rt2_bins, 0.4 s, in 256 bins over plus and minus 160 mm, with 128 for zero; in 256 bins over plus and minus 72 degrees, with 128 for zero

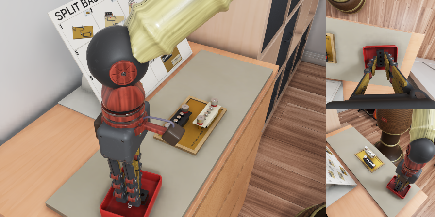R 665 446 833, 0 0 -100, -2 100 0, 23. Camera 481 785 1335, 26 -73 -63, -94 -34 0

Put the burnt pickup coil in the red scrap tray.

0 128 128 121 128 128 128 229
